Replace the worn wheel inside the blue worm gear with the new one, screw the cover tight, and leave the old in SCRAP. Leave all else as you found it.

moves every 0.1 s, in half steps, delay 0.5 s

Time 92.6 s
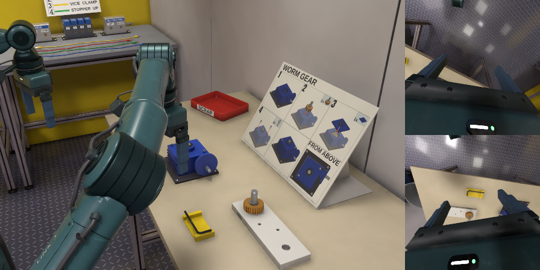C528 R476607430500600500429500570110e474566356 L390607481500600500429500570110e322569454

hold
R500494500 L500494500
R500482500e500482500 L500482500e500482500
R500464500e500464500 L500464500e500464500
R500452500e498454500 L500452500e500454500
R500450500e499456502 L500450500e501454498
R500450500e498456500 L500452500e501454498
R500458500e500458500 L500456500e500458500
R500466500e502460500 L500466500e499462502
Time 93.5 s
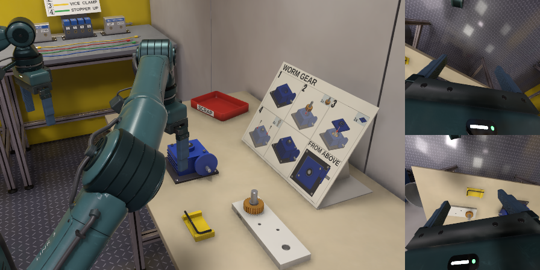C528 R476605430500600500429500570110e474565356 L390604481500600500429500570110e322568453

R500482500e503468497 L500482500e497472503
Re503486497
hold
hold
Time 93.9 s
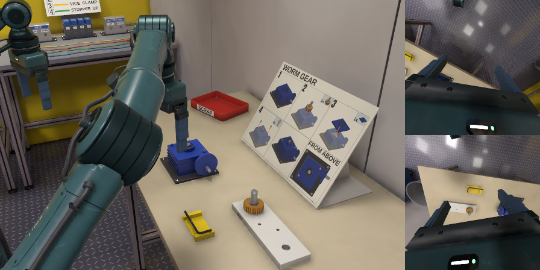C528 R476594430500600500429500570110e474555357 L390593481500600500429500570110e322558453

hold
hold
L500498500 B502501498
B507505495
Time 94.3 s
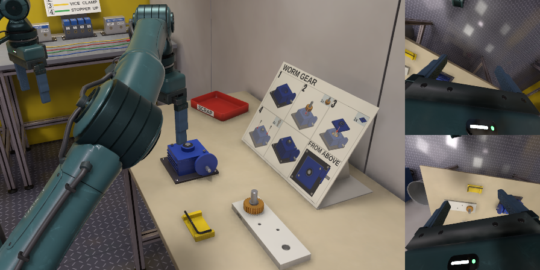C528 R476590430500600500429500570110e474549356 L390590481500600500429500570110e322552454

B515511489
B523516483
B530521478
B537525474
B542529470
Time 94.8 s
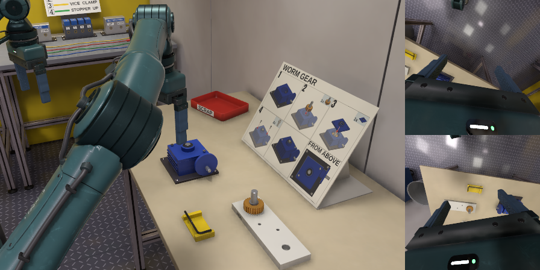C528 R476590430500600500429500570110e474549356 L390590481500600500429500570110e322552454

B546531467
B550533464
B552535462
B553535462
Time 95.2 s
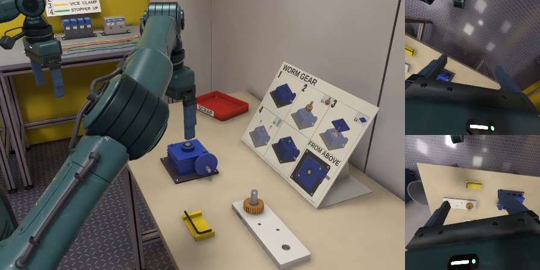C528 R481590436500600500432500573110e476549363 L398590492500600500432500573110e329552467

B552535462
B551534463
B549532465
B545530468
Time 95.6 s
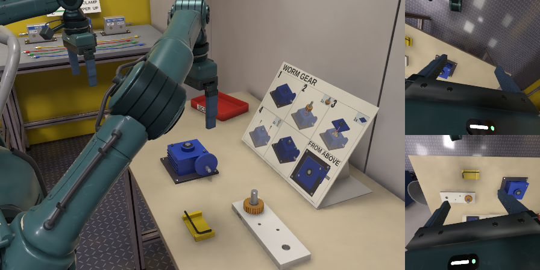C528 R493590449500600500439500580110e481549377 L415590512500600500439500580110e344552495

B540527471
B534524475
B528520479
B521514484
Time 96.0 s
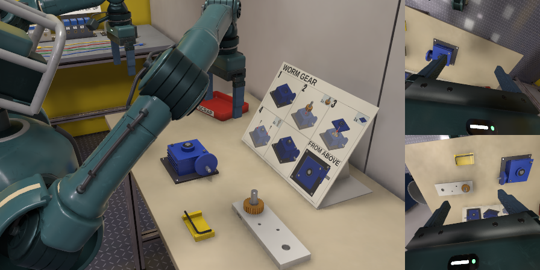C528 R507590461500600500448500585110e488549392 L436590532500600500448500585110e366552525

B513509490
B506504496
hold
hold
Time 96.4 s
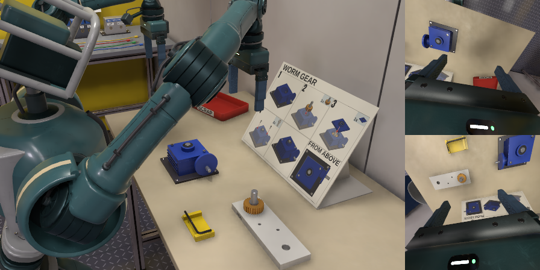C528 R521591471499600500456500590110e496549403 L457590548500600500456500590110e385552546

hold
hold
hold
hold
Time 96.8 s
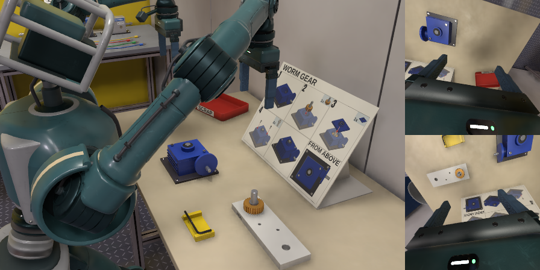C528 R528591475499600500460500592110e498549407 L466590554500600500460500592110e393552553

R512520460503508495460 L522512498514514467460
R525542419505514488460 L547524496526528433460
R528550398509518485460e504496379 L555522488533536419460
R529550402509518485460e498502387 L556516484533538419460
R529550406507518488460e505522389 L557514479531538420460
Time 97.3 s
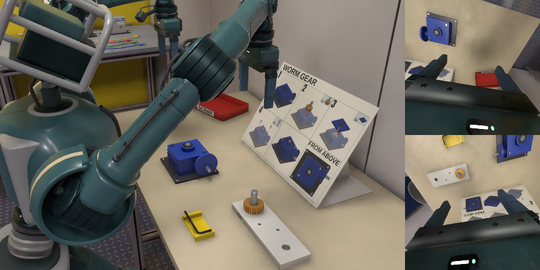C528 R527590475500600500460500591110e498549407 L466590554500600500460500591110e393552553

R529550404507516488460e511542390 L555512473532540422460
R529550402509516487460e510558388 L550508462534544423460
R529550402509518487466e503564392 L546506455534544425463
R529548406510518489500e496572398 L541506450535544427500
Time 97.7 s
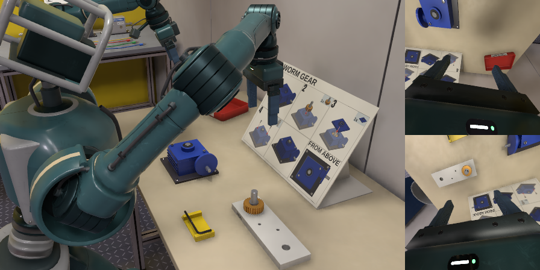C528 R531598461507600503467499595090e500548390 L474593553538592512475498597093e381562559

R531550403510516489500e487576400 L536506445537544427500
R529550404510516489500e480584406 L526506440540544430500
R527550404509516487500e473594410 L517508430545544433500
R527548404512516489500 L510514419548542436500
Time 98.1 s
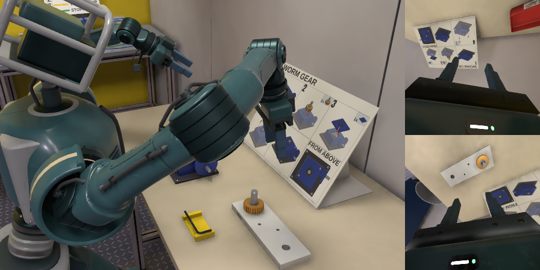C528 R537609440517598508479495598054e501556365 L485596548585551510499482598057e372592568

R527544413510516489500 L502516413549542442500
R518530442507510494500 L497518408553542447500e546516511
R507512478501504498500 L495522406557544450500
L492530405559546458500
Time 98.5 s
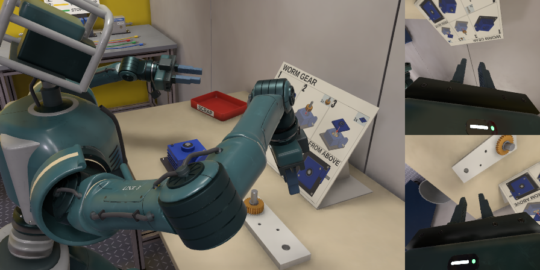C528 R543619420527595513491489599029e498573344 L492597536599502486513452587029e370620567

L490536405564546461500
L490538405568548466500
L492538411569548470500
L493538415572548473500
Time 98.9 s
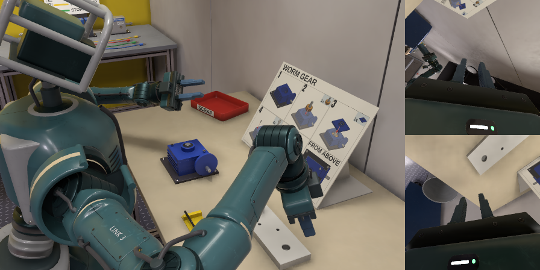C528 R548628403535592516500483598029e490590330 L493600521586473457508423564029e377628567

L491538416574548475500
L492538420575548477500
L493540425575546479500
L494538429575546479500
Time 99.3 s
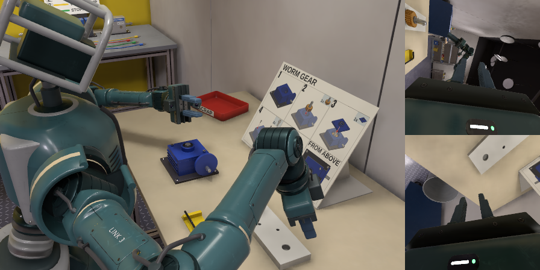C528 R548628402535592516501483598029e490590330 L491607497552481417492402517029e393628570

L495536431575548479500
L496534435576548481500
L496534437575548479500
L499532440575548477500
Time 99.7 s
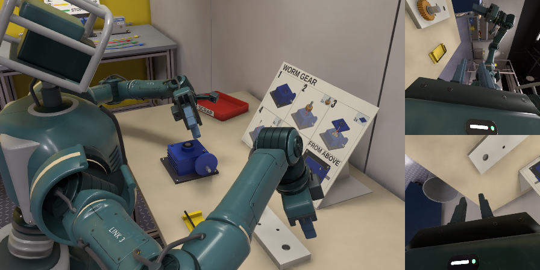C528 R548628402535592516501483598029e491590330 L489615479519523405470409472029e417621570

L502528442575546477500
L504524441575548477500
L504524443568546476500
L502546460547532482500
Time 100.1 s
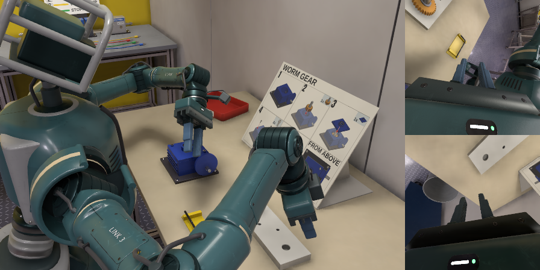C528 R548628402535592516501483599029e491590330 L488623464496570428443440444029e444605559

L500572484
L500582500502502500500
L498576500
L498548499
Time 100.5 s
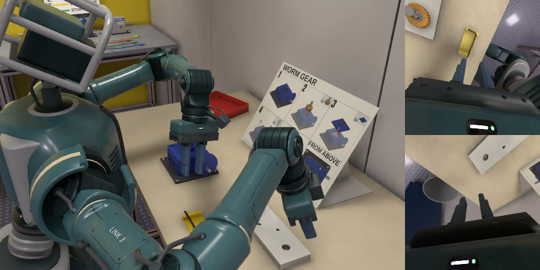C528 R548628402535592516501483598029e491590330 L488630451494597479416483448029e465586533

hold
L500502500
hold
hold
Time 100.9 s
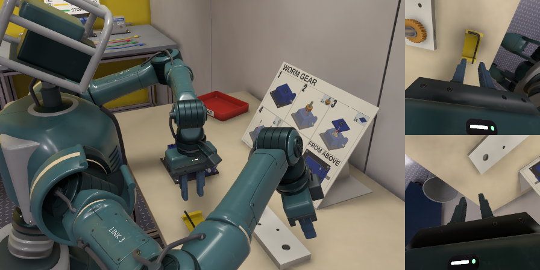C528 R548628402535592516501483598029e491590330 L489641446500600500409500459029e471585519

L494516493
L491534490
L494544491
L497546497
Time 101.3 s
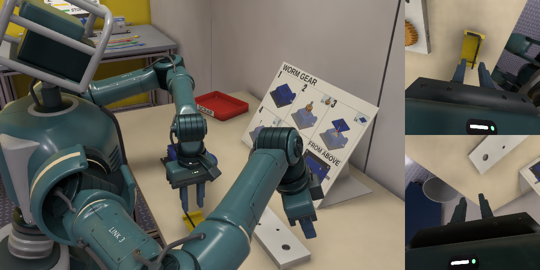C528 R548628402535592516501483598029e491590330 L489649446500600500409500459029e471588519

L498538500
L500526500
L500514500
hold
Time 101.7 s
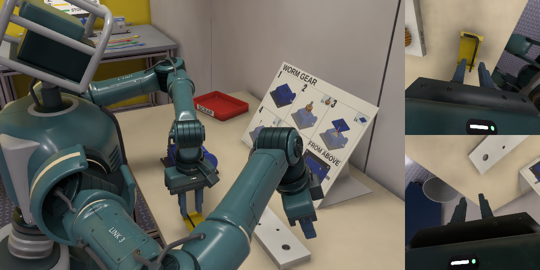C528 R548628402535592516501483598029e491590330 L487654445500600500409500459029e472590518

hold
L500498500500500500472
hold
hold
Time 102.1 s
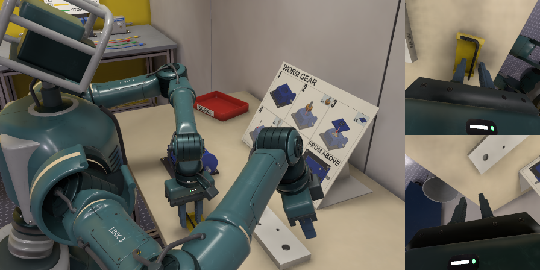C528 R548628402535592516501483598029e491590330 L487661445500600500409500459029e473594517

hold
hold
hold
hold
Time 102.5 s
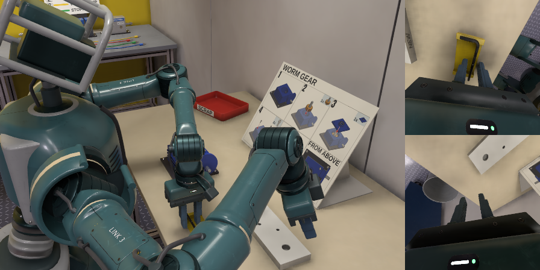C528 R548628402535592516501483598029e491590330 L487661445500600500409500459020e473594517

hold
R470490535506490509500 L500476500
R437478570513482519500 L500452506497500497500
R422472584516478521500 L501442529481500490500
R422472584516478521500 L502442549461500485500
R421472586518476522500 L502442564451500479500
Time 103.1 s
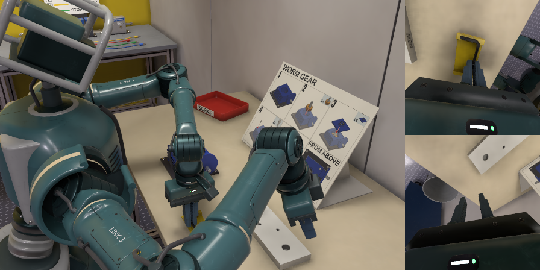C528 R548628402535592516501483598029e491590330 L487661445500600500409500459005e473594517

R421472586518476522500 L499442570451500478500
R422472584520478520500 L499442570453502479500
R420470584521478519500e518472530 L502438572451502479500
R422470584523478517500e518474530 L502438572451500479500
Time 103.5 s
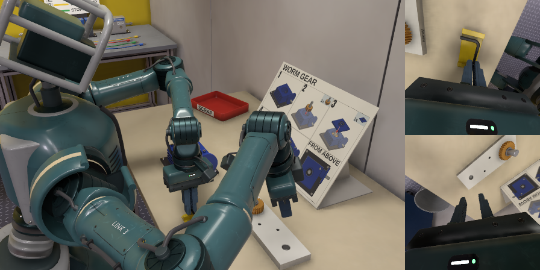C528 R538624413524594526493475596029e493586333 L487653447503600495409501459005e470591523

R422468584523478517500e521478534 L501440570456500480500
R422470584525478518500e522482538 L499464546472500487500
R426474581525478518500 L500488516
R438488572527480516500
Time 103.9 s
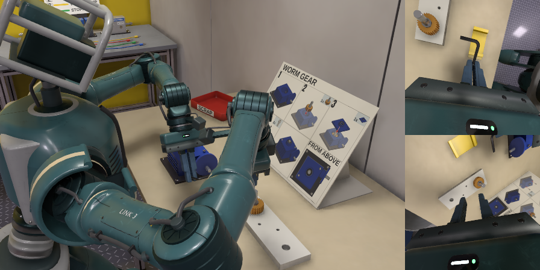C528 R520617434502591542481459589029e498581339 L488639463520588456409500459005e451596553

R452504564526482514500 L502500500
R466524552517488508500
R477538545
R482544542502500501500e518490539
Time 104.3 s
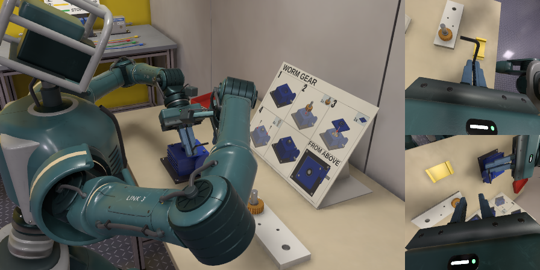C528 R505612450486583554474444579029e502576346 L488629475529571436409501459005e427605568

R485542537
R489526521
R496510507
R500500500
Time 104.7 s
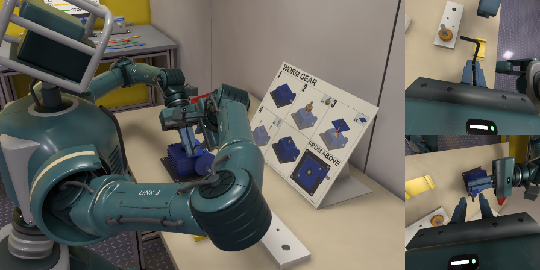C528 R494613465471571564471430565029e508577353 L488629475529571436409501459005e427605569

hold
hold
hold
R500504502
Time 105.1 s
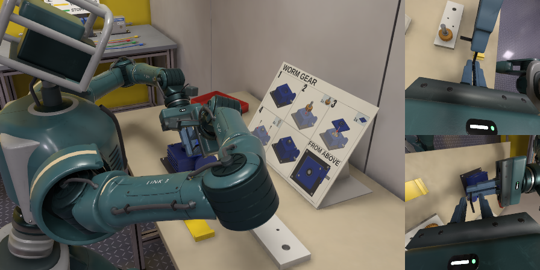C528 R491620471471571565471429565029e511575361 L488629475529571436409501459005e427605569

R501508506500498500500
R502512508
R501510506
R501506504
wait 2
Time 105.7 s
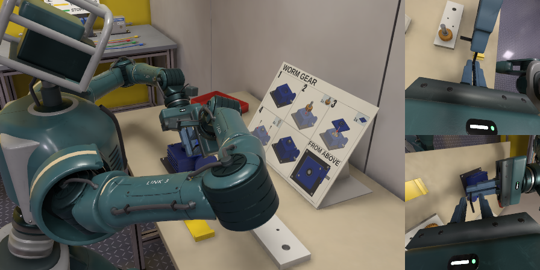C528 R491620471471571565471429564029e511575361 L488629475529571436409500459005e427605569

R500500500500500500472
hold
hold
hold
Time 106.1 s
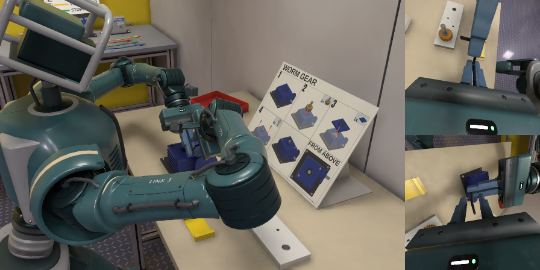C528 R491622472470571564471429564029e512576362 L488629475529571436409500459005e427605569

hold
R500500500
hold
hold
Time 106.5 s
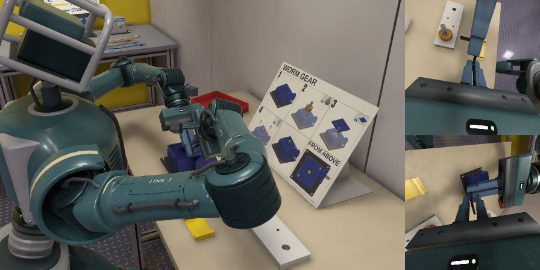C528 R491623473470571564471429564011e512576362 L488629475529571436409501459005e427605569

L500500500500500500517
hold
hold
hold
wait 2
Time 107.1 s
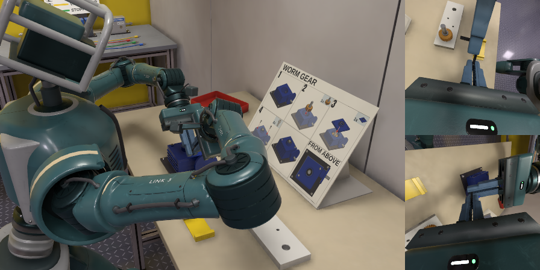C528 R491623472470571564471429564005e512576362 L488629475529571436409501459005e427605569

L491476521
L481454546502500501500
L476460574513500501500
L476484593525502500500
L478502615533502500500
